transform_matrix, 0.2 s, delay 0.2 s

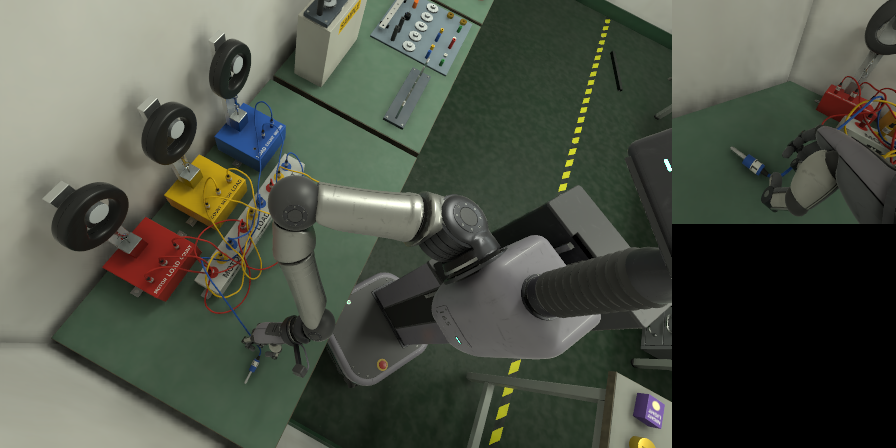R 467 -138 32, 38 32 -87, 65 -76 0, 14, tips 14 21 90, 14 58 92, 5 37 62, -9 34 56. Base. Camera 428 -128 891, -31 -24 -92, -86 48 17
matrix: 0.658 0.649 0.382 0.467 0.564 -0.761 0.321 -0.138 0.499 0.004 -0.867 0.032; gripper: 0.014; thumb: 0.014 0.021 0.090; index: 0.014 0.058 0.092; middle: 0.005 0.037 0.062; ring: -0.009 0.034 0.056
base: 0.000 0.000 0.000

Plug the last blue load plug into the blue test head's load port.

matrix: 0.694 0.597 0.402 0.484 0.518 -0.802 0.296 -0.126 0.500 0.003 -0.866 0.011; ring: -0.008 0.034 0.055
